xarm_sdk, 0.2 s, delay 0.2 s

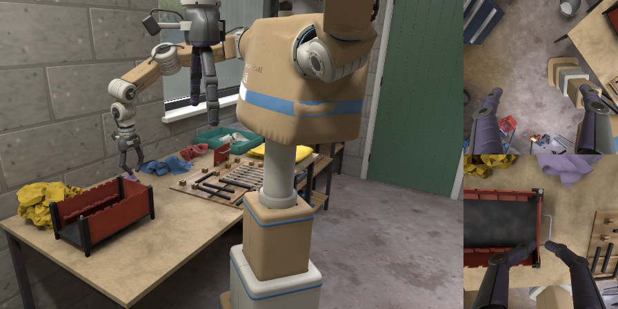R 447 -332 183, -6 -7 -100, -77 -63 9, 13, tips 0 -15 145, 0 14 146. L 320 362 559, 0 0 -100, 0 -100 0, 126, tips 0 75 146, 0 -74 147. Base. Camera 432 899 672, -27 -90 -34, -96 28 1
right.set_servo_cartesian([447.4, -332.1, 183.1, 174.9, -0.7, -50.6])
right.set_gripper_position(86)
right.move_thumb(0.0, -15.1, 145.4)
right.move_index(0.0, 14.3, 146.3)
left.set_servo_cartesian([320.5, 361.6, 559.2, -180.0, 0.1, 0.0])
left.set_gripper_position(850)
left.move_thumb(0.0, 74.5, 146.0)
left.move_index(0.0, -74.0, 146.6)
base.move(0.0, 0.0, 0.0)

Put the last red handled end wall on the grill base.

right.set_servo_cartesian([448.4, -330.9, 182.9, 174.7, -0.4, -50.6])
right.set_gripper_position(88)
right.move_thumb(0.0, -15.2, 145.4)
right.move_index(0.0, 14.9, 146.4)
left.set_servo_cartesian([321.3, 362.6, 558.8, -179.9, 0.1, 0.0])
base.move(-1.3, -1.2, -0.2)
